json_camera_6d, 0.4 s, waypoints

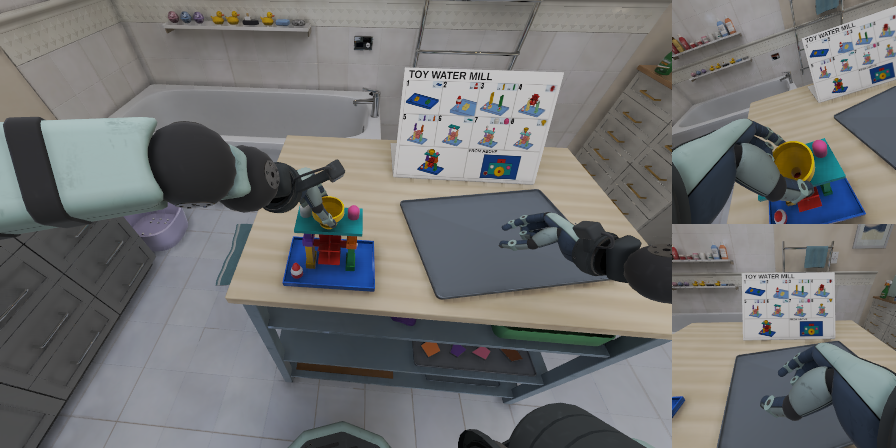R 319 21 517, -66 19 72, 47 -65 60, 20, tips 13 17 105, 13 62 106, 6 37 62, -9 34 55. L -15 -28 480, 51 53 68, 18 70 -69, 35, tips 13 -5 105, 13 -69 105, 5 -38 53, -9 -36 47. Base. Head -12 48. Camera 548, 0 -67 -74
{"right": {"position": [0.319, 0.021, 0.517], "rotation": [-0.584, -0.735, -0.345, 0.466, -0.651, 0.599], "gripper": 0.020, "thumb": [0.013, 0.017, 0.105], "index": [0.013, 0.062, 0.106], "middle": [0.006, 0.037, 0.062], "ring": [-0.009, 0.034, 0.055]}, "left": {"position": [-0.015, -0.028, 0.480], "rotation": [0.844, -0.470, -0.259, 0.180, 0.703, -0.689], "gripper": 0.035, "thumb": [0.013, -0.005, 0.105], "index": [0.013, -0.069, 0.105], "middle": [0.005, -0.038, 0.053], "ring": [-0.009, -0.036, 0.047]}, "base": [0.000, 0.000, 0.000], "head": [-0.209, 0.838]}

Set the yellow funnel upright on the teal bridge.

{"right": {"position": [0.319, 0.021, 0.517], "rotation": [-0.584, -0.735, -0.345, 0.466, -0.651, 0.599], "gripper": 0.019, "thumb": [0.013, 0.016, 0.105], "index": [0.012, 0.062, 0.105], "middle": [0.006, 0.037, 0.062], "ring": [-0.009, 0.034, 0.055]}, "left": {"position": [-0.015, -0.023, 0.484], "rotation": [0.844, -0.469, -0.259, 0.180, 0.703, -0.689], "gripper": 0.020, "thumb": [0.013, -0.017, 0.105], "index": [0.013, -0.058, 0.104], "middle": [0.005, -0.037, 0.054], "ring": [-0.009, -0.036, 0.046]}, "base": [0.000, 0.000, 0.000], "head": [-0.207, 0.838]}
